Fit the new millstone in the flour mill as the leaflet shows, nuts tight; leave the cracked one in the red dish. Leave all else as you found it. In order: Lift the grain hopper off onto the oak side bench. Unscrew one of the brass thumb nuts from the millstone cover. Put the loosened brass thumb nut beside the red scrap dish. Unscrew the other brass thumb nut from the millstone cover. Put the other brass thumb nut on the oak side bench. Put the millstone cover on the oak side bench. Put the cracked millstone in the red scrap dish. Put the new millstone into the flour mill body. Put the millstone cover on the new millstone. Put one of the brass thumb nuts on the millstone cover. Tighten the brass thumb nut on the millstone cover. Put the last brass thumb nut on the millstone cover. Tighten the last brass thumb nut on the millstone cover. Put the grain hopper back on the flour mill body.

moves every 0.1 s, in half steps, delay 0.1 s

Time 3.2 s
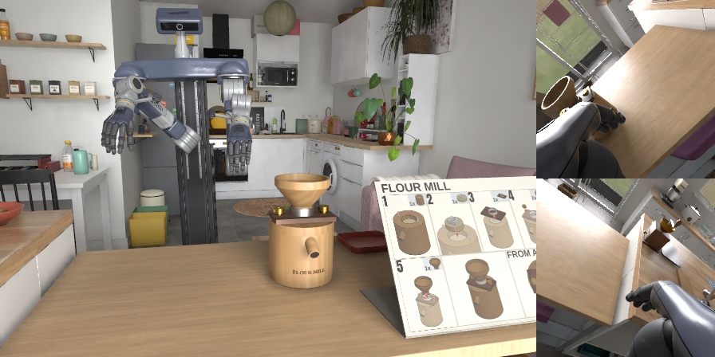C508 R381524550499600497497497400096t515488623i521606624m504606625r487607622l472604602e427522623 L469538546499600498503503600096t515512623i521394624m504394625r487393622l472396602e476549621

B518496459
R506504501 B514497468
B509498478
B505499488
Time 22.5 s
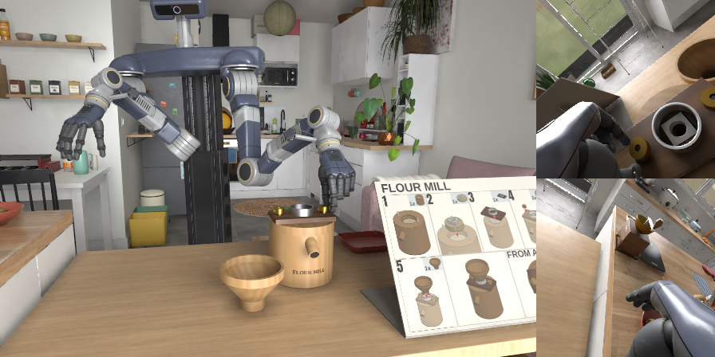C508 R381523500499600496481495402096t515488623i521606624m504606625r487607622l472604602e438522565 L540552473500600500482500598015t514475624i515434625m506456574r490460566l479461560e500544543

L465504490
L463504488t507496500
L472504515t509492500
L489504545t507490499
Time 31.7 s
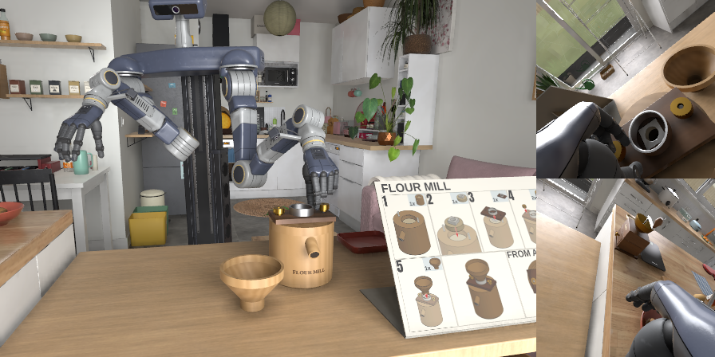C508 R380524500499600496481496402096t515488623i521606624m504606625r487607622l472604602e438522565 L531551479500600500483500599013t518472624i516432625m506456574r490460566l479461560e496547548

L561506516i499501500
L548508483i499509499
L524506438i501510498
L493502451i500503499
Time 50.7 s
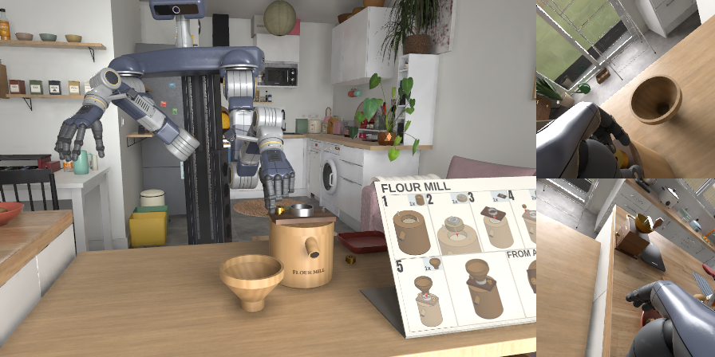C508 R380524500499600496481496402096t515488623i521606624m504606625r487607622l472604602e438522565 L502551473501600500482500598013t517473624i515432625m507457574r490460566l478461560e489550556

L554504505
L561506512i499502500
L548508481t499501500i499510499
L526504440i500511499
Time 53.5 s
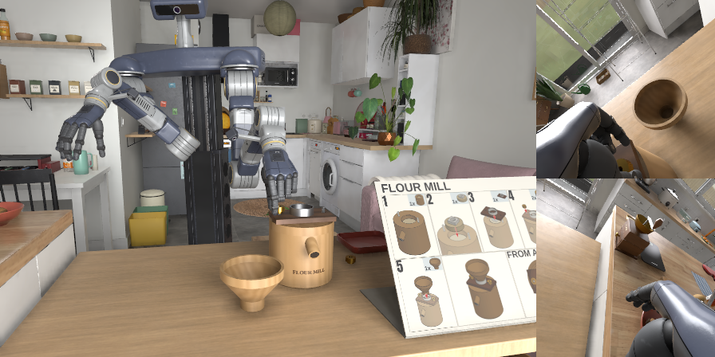C508 R380524500499600496481496402096t515488623i521606624m504606625r487607622l472604602e438522565 L502551470501600500482500598015t516474625i515432625m507457574r490460566l478461560e488549555

L543504512t499501500
L554506507t497503500
L561506514i499502499
L548506481i499510499
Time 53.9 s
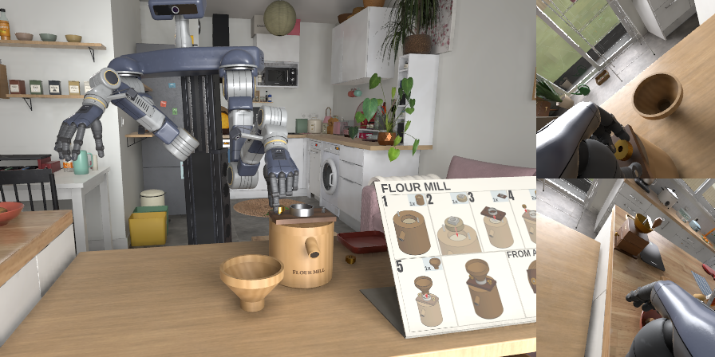C508 R380524500499600496481496402096t515488623i521606624m504606625r487607622l472604602e438522565 L508551474501600499483501598019t516474624i515423626m507457574r490460566l478461560e489549554

L524504440i501511499
L491504451i500502500
L463506484
L455504491t503499500
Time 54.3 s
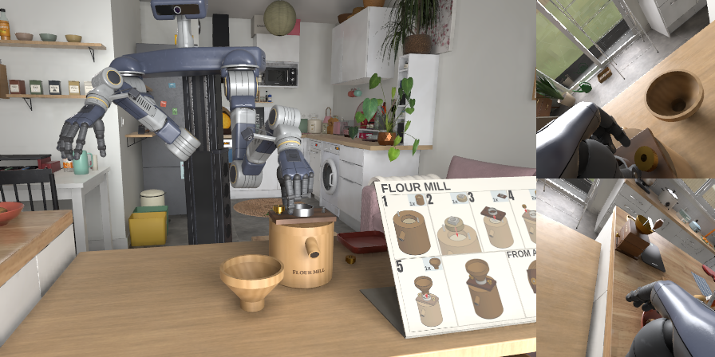C508 R381524500498600496481496402096t515488623i521606624m504606625r487607622l472604602e438522565 L512551467500600501482500598015t509475624i515433625m507457574r490460566l478461560e490547548

L453504485i500499500
L466504519t511490500
L486506559t506490499
L515504548t501497500
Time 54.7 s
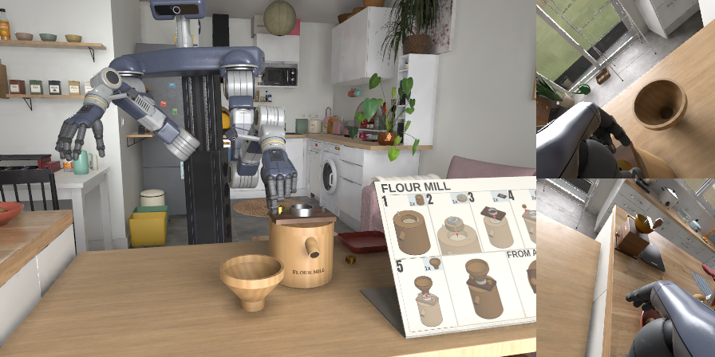C508 R380524500499600496481496402096t515488623i521606624m504606625r487607622l472604602e438522565 L503551470501600500482500598015t516475624i515432625m507457574r490460566l478461560e488549555

L541502512t498500500
L552504505t497502500
L557508514
L544508480i499511499
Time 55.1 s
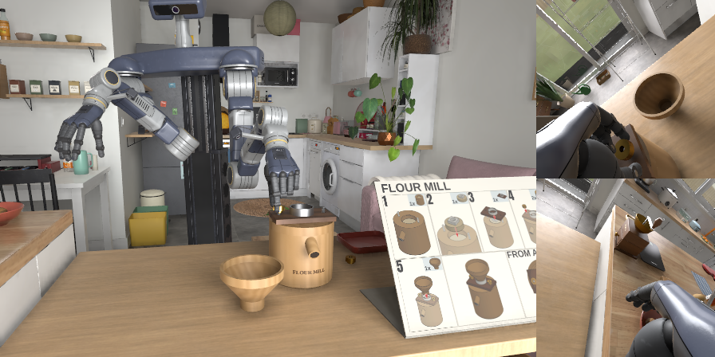C508 R380524500499600496481496402096t515488623i521606624m504606625r487607622l472604602e438522565 L509551474501600500482501598018t516474624i515424626m507457574r490460566l478461560e489549554

L522506438i501509499
L491504451i500502499
L463504486i500499500
L455502491
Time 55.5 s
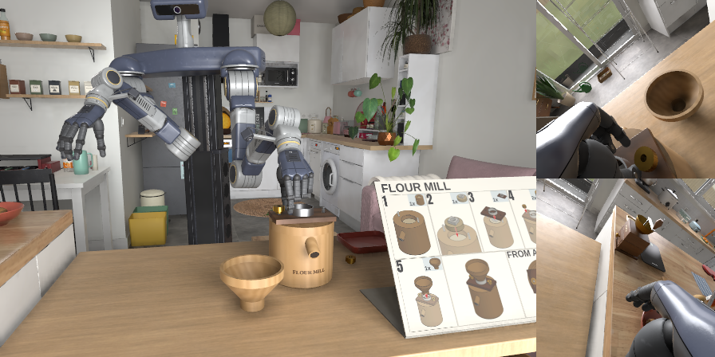C508 R381524500499600496481496402096t515488623i521606624m504606625r487607622l472604602e438522565 L512551467500600501482499598016t510476624i515434625m507457574r490460566l478461560e490547548

L455502483t508496500
L468504517t509489500
L486506559t504491499
L515504548t500498500
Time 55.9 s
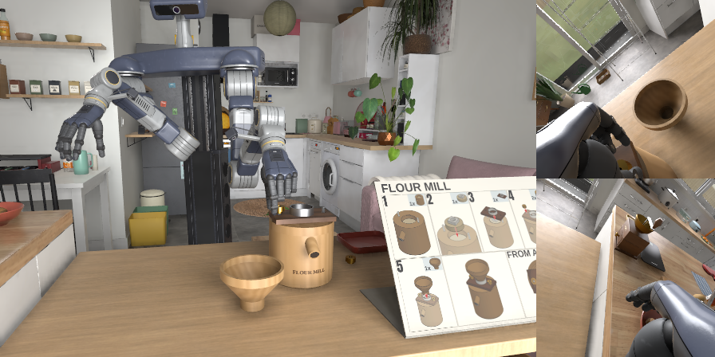C508 R381524500499600496481496402096t515488623i521606624m504606625r487607622l472604602e438522565 L503551470501600500482500598014t517474625i515432625m507457574r490460566l478461560e488549555

L541502512t498501500
L552506505
L557508516
L536508502i499510499
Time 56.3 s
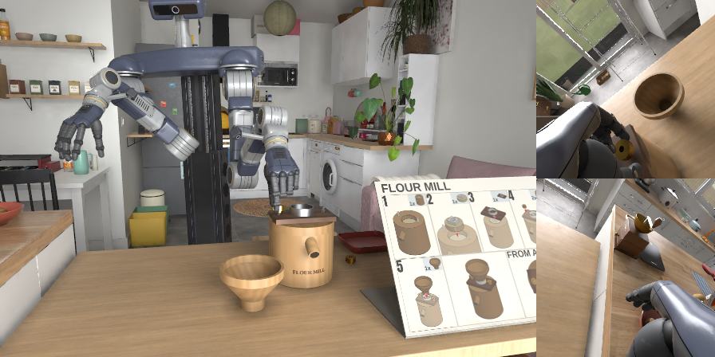C508 R380524500499600496481496402096t515488623i521606624m504606625r487607622l472604602e438522565 L509551474501600500482501598018t516474624i514424626m507457574r490460566l478461560e489549554

L511504473i501509499
L487504469i500503499
L474506479i500500499
L481504492i500499500
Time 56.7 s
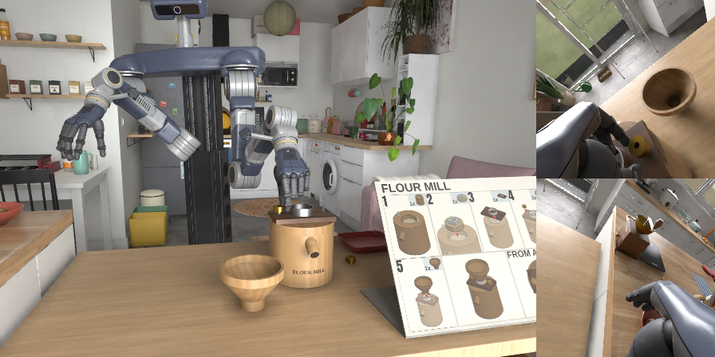C508 R381524500499600496481496402096t515488623i521606624m504606625r487607622l472604602e438522565 L510551471500600500482500598014t515474624i515434625m507457574r490460566l478461560e490548551

hold
hold
hold
hold
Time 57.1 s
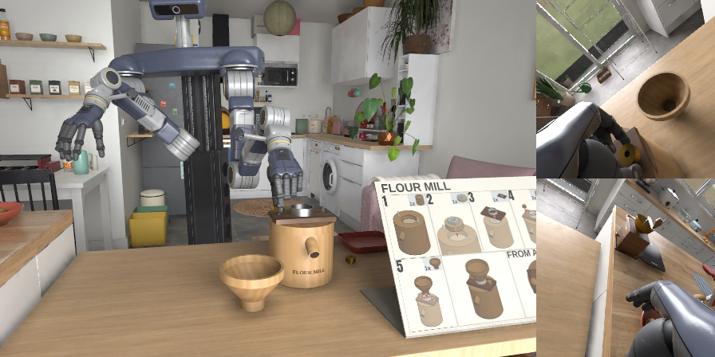C508 R381524500499600496481495402096t515488623i521606624m504606625r487607622l472604602e438522565 L508551470500600500482500598014t515474624i515432625m507457574r490460566l478461560e489548552

hold
Lt500495500i500504500
hold
Lt500495500i500502500
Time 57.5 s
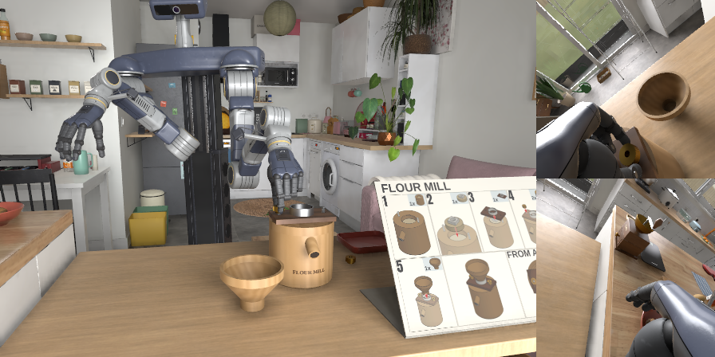C508 R381524500499600496481496402096t515488623i521606624m504606625r487607622l472604602e438522565 L508551470500600500482500598012t515472625i515434626m507457574r490460566l478461560e489548552

Lt500497499i501504499
Lt500491497i501509497m500500498r500500498l501500498
Lt501486496i502514496m500500497r500500497
L504498498t501486496i502514496m500500497l501500497
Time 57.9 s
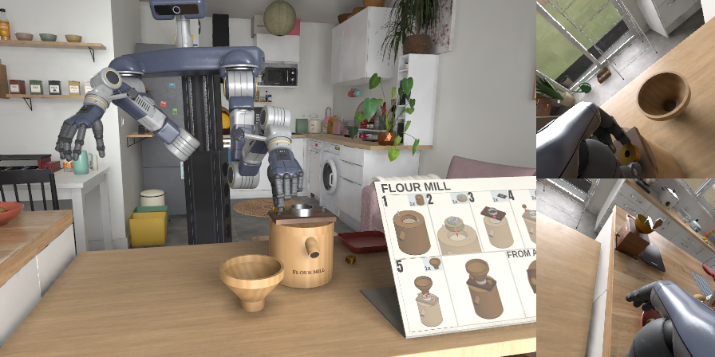C508 R381524500499600496481496402096t515488623i521606624m504606625r487607622l472604602e438522565 L508551470500600500482500598010t515471624i515435625m507457573r490460565l479461559e489548552

L504484498t501486496m500500497r500500497
L502474504m500500497r500500497l501500497
L497474514m500500497
L489484533m500500497r500500497l500500498
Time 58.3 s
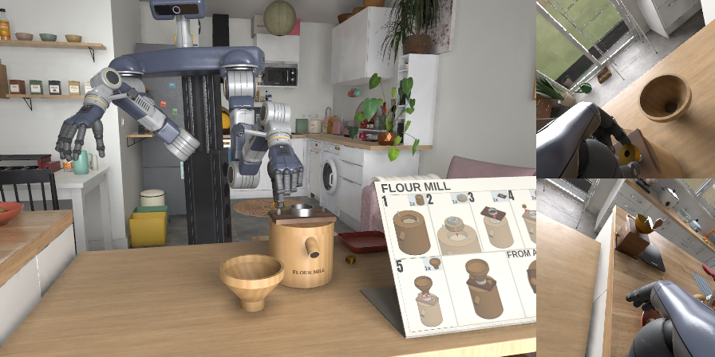C508 R381524500499600496481496402096t515488623i521606624m504606625r487607622l472604602e438522565 L507546471500600500482500598010t515470624i516435625m507457569r490460561l479461556e490548549

L478502556m500500497l500500498
L471522573
L468536583t502486496m500500497r500499498l500499498
L470546583
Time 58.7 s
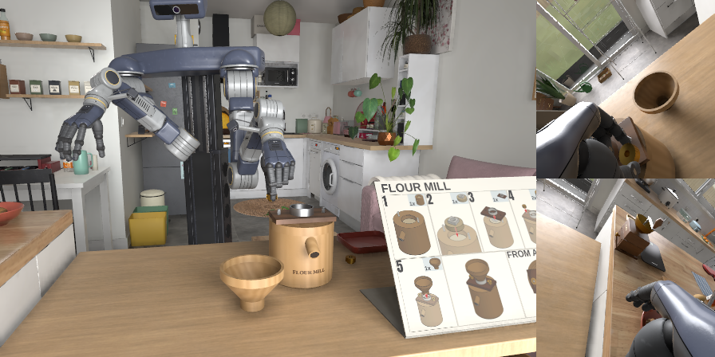C508 R381524500499600496481496402096t515488623i521606624m504606625r487607622l472604602e438522565 L501548484501600500482500598009t515470624i516435625m507457566r490460559l479461553e487551567

L474556582504502500500
L483570573m500499498r500499498l500499499
L490584559
L495594548
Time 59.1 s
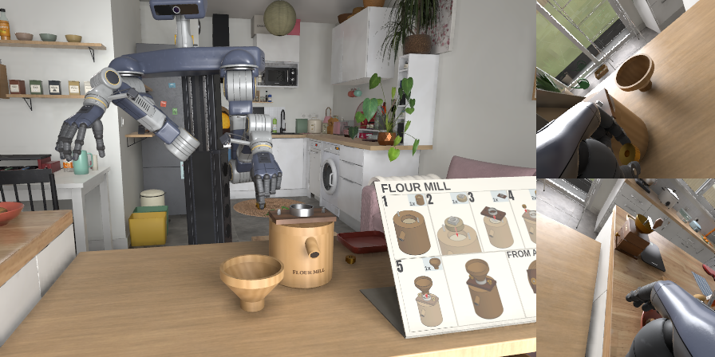C508 R381524500499600496481496402096t515488623i521606624m504606625r487607622l472604602e438522565 L496560502501600501481500598010t515470624i516435625m507456563r490459557l478459552e486547596

L500600540m500499500r499498499l500499499
L501598530
L502592522
L503578514
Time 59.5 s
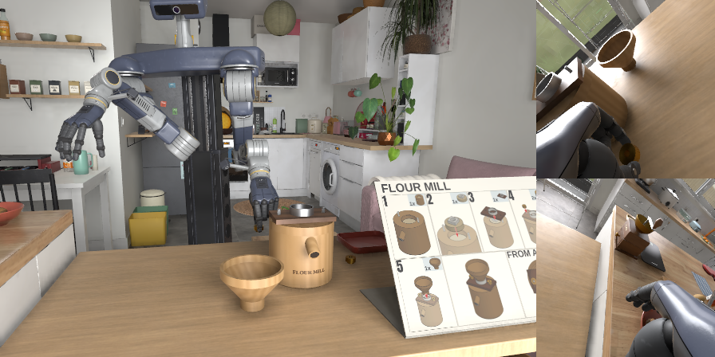C508 R381524500499600496481496402096t515488623i521606624m504606625r487607622l472604602e438522565 L495580509501600501482499598010t515470624i516435625m507455563r490457556l478458551e488539611

L503558508
L506544505
L508538503
L508528503
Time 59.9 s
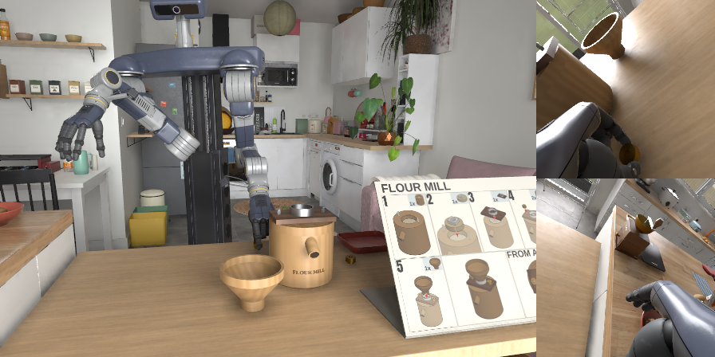C508 R381524500499600496481496402096t515488623i521606624m504606625r487607622l472604602e438522565 L494591511501600501482499598010t515470624i516435625m507455563r489457556l478458551e489539612

hold
L506508503
hold
hold
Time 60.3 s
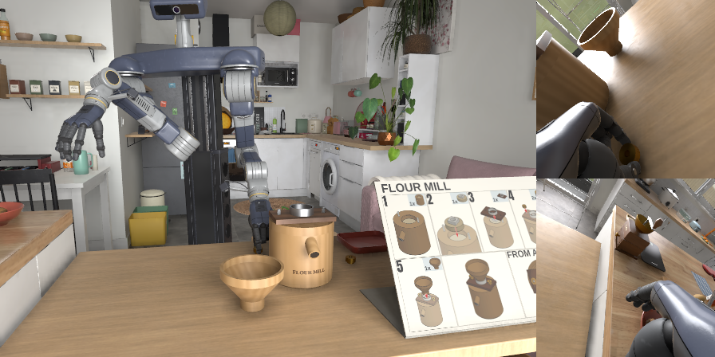C508 R381524500499600496481496402096t515488623i521606624m504606625r487607622l472604602e438522565 L494593511501600501482499598010t515470624i515435625m507455563r489457556l478458551e489539612

hold
hold
L506506505
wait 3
Lt501493498i501507498
Lt500499500i500501500
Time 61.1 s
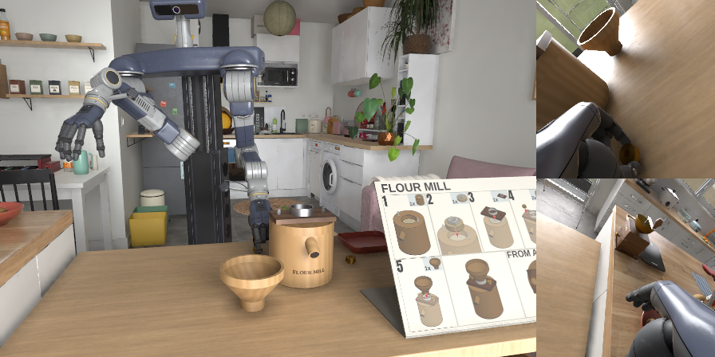C508 R381524500499600496481496402096t515488623i521606624m504606625r487607622l472604602e438522565 L494593511501600501482499598011t515471624i515435625m507455563r489457556l478458551e489538612

Lt500501500i500498500
Lt500503500i500497500
Lt500504500i500496500
Lt500508500i500493500m500501503r500501502l500501501
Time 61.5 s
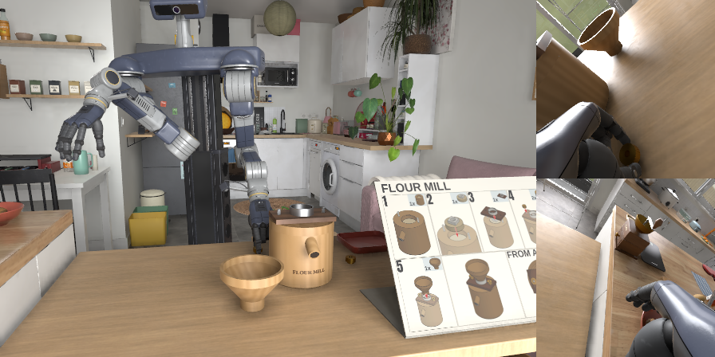C508 R381524500499600496481496402096t515488623i521606624m504606625r487607622l472604602e438522565 L494593511501600501482499598016t515474624i515431625m507455563r489457556l478458551e489538612

Li500495500m500501507r501504504l501503503
Lm500502507r500501505l500501504
Li500499500m499500506r500501503l501501503
Lm499500505r500499505l501501506
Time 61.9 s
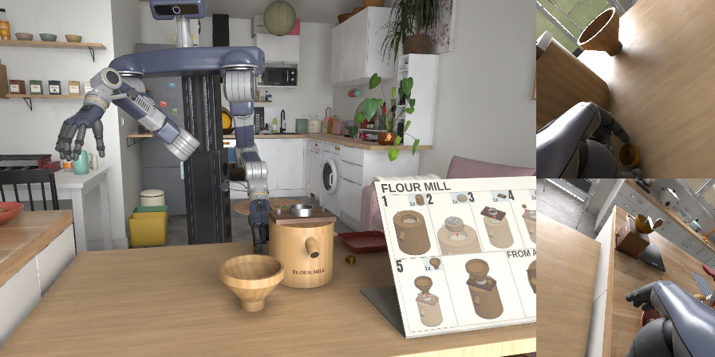C508 R381524500499600496481496402096t515488623i521606624m504606625r487607622l472604602e438522565 L494593511501600501482499598024t515480624i515426625m507457570r490459560l478460554e489538612

L506498503
L506480503m500500502
L506466503r500500502
L506464501
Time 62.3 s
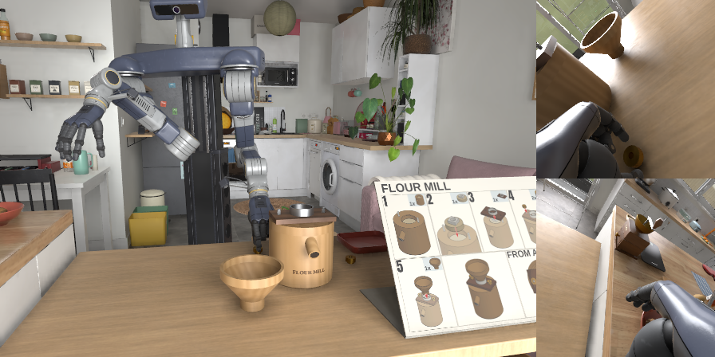C508 R381524500499600496481496402096t515488623i521606624m504606625r487607622l472604602e438522565 L494587511501600501482500598024t515480624i515426625m506457574r490459565l479461559e489538613

L506474501r500501501
Lr500501501
hold
hold
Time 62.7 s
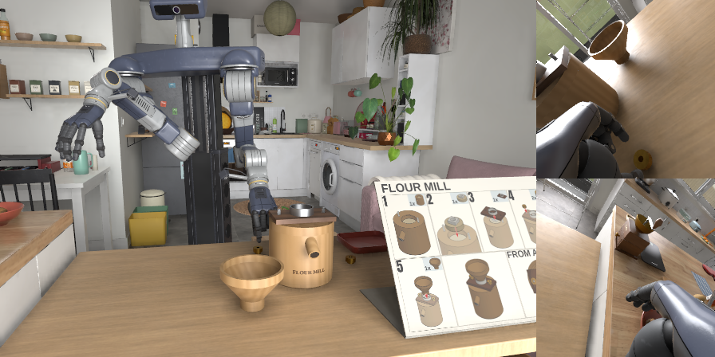C508 R381524500499600496481496402096t515488623i521606624m504606625r487607622l472604602e438522565 L494583511501600501482499598024t515480624i515426625m506457574r490460566l479461559e488538612

Lt500501500i500498500m500500501
Lt500508501i501490502m500499512
Lt500519502i502482502m499489533
Lt500526500i506477500m499460547
Lt500523497i506479497m501441536
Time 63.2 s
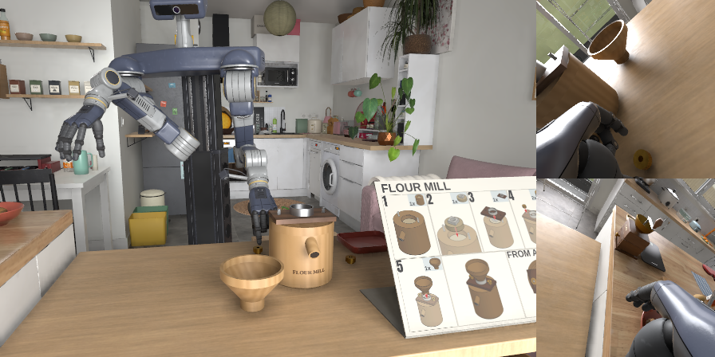C508 R381524500499600496481496402096t515488623i521606624m504606625r487607622l472604602e438522565 L494583511501600501482499598058t515499626i518407627m505445609r490460566l479461559e488538612

Li506487497m501455517
Lm501473502
hold
hold
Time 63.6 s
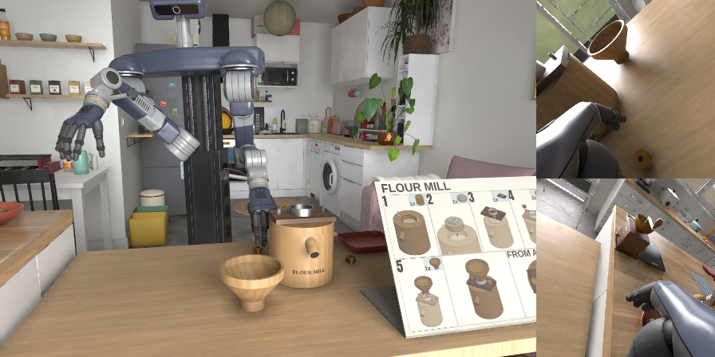C508 R381524500499600496481496402096t515488623i521606624m504606625r487607622l472604602e438522565 L494583511501600501482499598096t515512623i524394624m506395626r490460566l479461559e488538612

L508488497t500492501i500508501m500510499
L515466491t500489501i500512501
L523444486t500492501i500506501m500505500
L528426483t500495500i500504500m500503500
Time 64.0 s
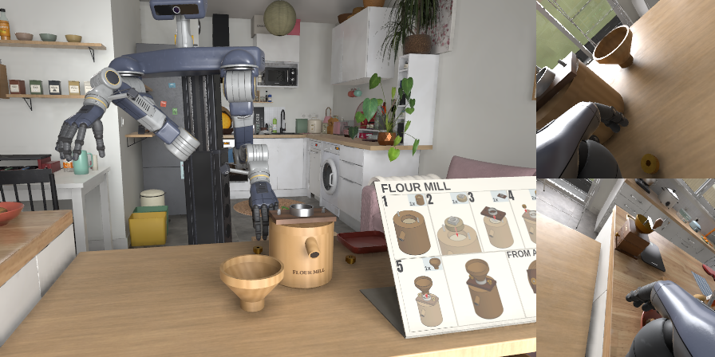C508 R381524500499600496481496402096t515488623i521606624m504606625r487607622l472604602e438522565 L496575509501600500482500598083t515502624i524404626m506404625r490460566l479461559e487541609

L530414477t500495501m500504500r500500499
L533412473t500498500i500501500m500503500r499500500
L538418462i500500499r500500501
L543428448r500500501
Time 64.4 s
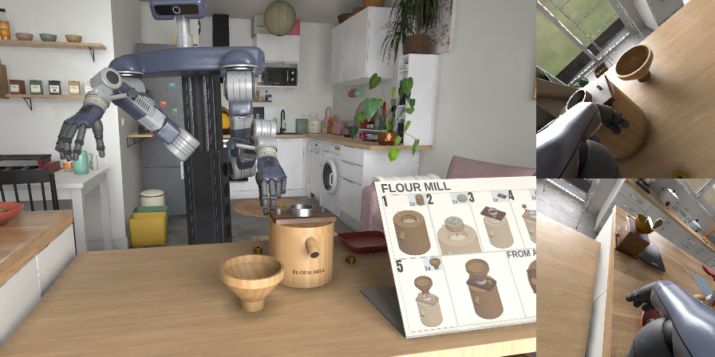C508 R381524500499600496481495402096t515488623i521606624m504606625r487607622l472604602e438522565 L502555503501600500482500598078t515499625i524406626m506406625r490460566l479461559e485549588

L547440436502502502500t500501500i500501500
L551450429
L554458423
L554466419
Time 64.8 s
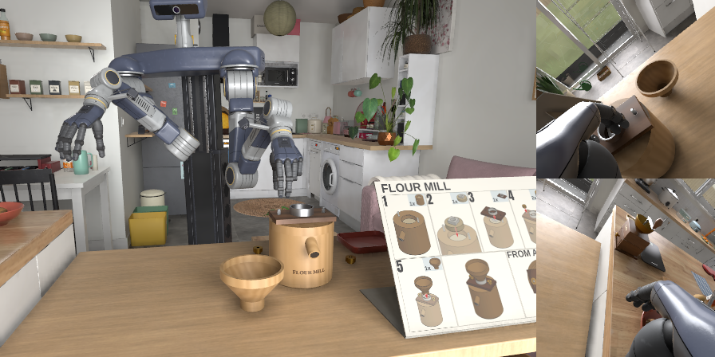C508 R381524500499600496481495402096t515488623i521606624m504606625r487607622l472604602e438522565 L512542488499600500483500598079t515500625i524406625m506406625r490460566l479461559e488549555

L552478423500500500500
L545488432
L531506453
L519520474
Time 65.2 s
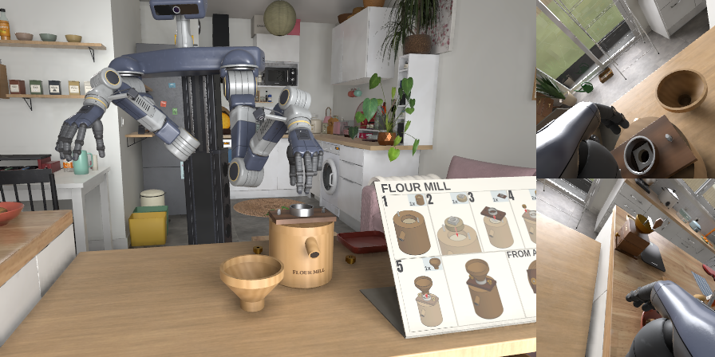C508 R381524500499600496481496402096t515488623i521606624m504606625r487607622l472604602e438522565 L521539474499600500482499598079t515500625i524407626m506406625r490460566l479461559e492544540

L511518489
hold
hold
hold
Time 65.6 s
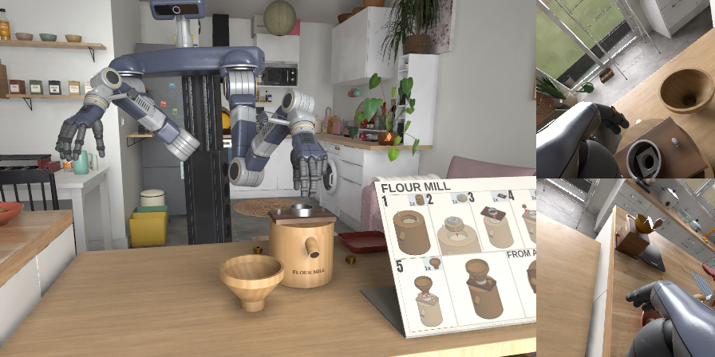C508 R381524500499600496481496402096t515488623i521606624m504606625r487607622l472604602e438522565 L522541473499600500482500598079t515500625i524407626m506406625r490460566l479461559e492545541

hold
L504504496
hold
L504504496
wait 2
L502522498t500497500i500504500m500504500
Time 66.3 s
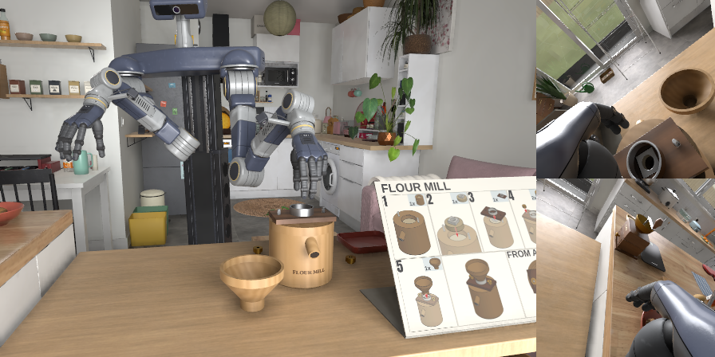C508 R381524500499600496481496402096t515488623i521606624m504606625r487607622l472604602e438522565 L522541473499600500482500598079t515500625i524407626m506406625r490460566l479461559e492545541

L502540500502500498500t500496500m500505500
L502544500t500496500i500504500m500505500
L504538498t500496500i500504500m500505500
L504532498t500496500i500504500m500505500
